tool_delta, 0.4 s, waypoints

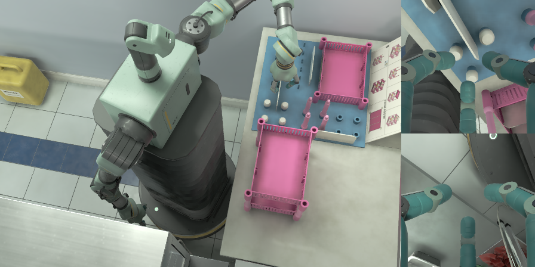R -452 1949 420, 0 100 8, 100 0 -1, 40, tips 0 -28 147, 24 14 147, -24 14 147. L 185 1408 795, 0 100 0, 98 0 -20, 34, tips 0 25 147, 21 -12 147, -21 -12 147. Base. Camera 2428, -8 92 39, 100 8 0

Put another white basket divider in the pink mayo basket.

R500500500500500500501t500500500m500500500 L508492552500500500501i500500500m500500500 B500500500
